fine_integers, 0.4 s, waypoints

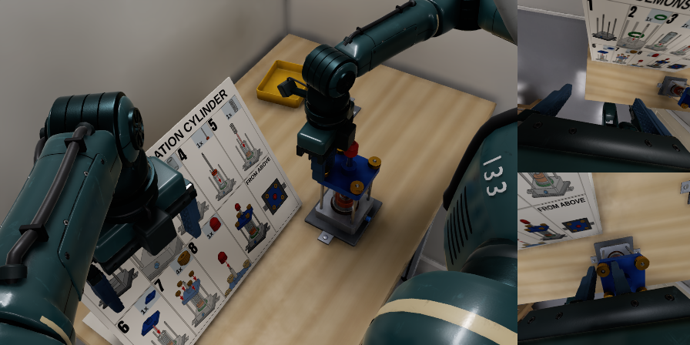R 392 -92 149, 0 0 -100, 13 -99 0, 28. L 384 262 316, 0 0 -100, 0 -100 0, 110. Base. Camera 88 381 794, 46 -47 -76, -76 -64 -6
39210,-9157,14856,-31337,-2083,-37,2763,38433,26224,31599,31414,8,7,11000,0,0,0

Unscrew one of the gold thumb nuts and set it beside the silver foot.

39237,-9151,14897,-28828,12359,-29,2763,38442,26218,31589,31414,10,9,11000,9,1,3
